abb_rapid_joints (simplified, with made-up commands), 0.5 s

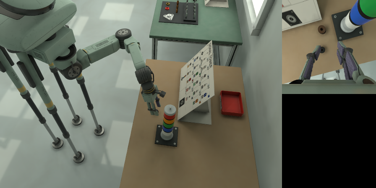R joints -71 91 82 119 99 86 -53, 712 94 96, 30 2 -95, 8 -100 0, 50. Torso joints 617. Base. Camera 1019 -577 1147, -32 53 -78, 87 49 -2
MoveAbsJ [-71.5,90.5,81.7,119.2,99.3,86.1,-52.5], v10, fine, tool0;
g_MoveTo 49.8;
Set_torso [616.9];
Set_base [0.0,0.0,0.0];

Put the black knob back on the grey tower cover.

MoveAbsJ [-68.6,90.2,85.5,107.7,89.2,93.4,-46.7], v100, fine, tool0;
Set_base [-0.1,-0.1,0.0];
